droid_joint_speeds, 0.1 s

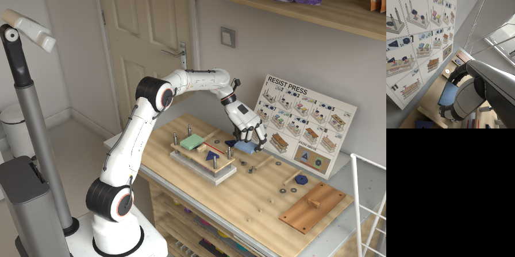R joints -22 42 73 -64 88 85, 727 118 74, 1 0 -100, 25 -97 0, 79, tips 22 15 176, 34 115 178, 9 116 178, -14 60 80, -31 59 73. Torso joints 495. Base. Camera -289 -1033 1185, 45 69 -56, 82 -58 -5

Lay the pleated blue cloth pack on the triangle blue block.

[-0.05, -0.76, 0.94, 0.11, -0.85, -0.23, 0.53, 0.000, 0.000, 0.000, 0.000, 0.000, 0.000, 0.000, 0.000, 0.000, 0.000, 0.000, 0.000, 0.000, 0.000, 0.000, 0.001, 0.000, 0.000, 0.00]
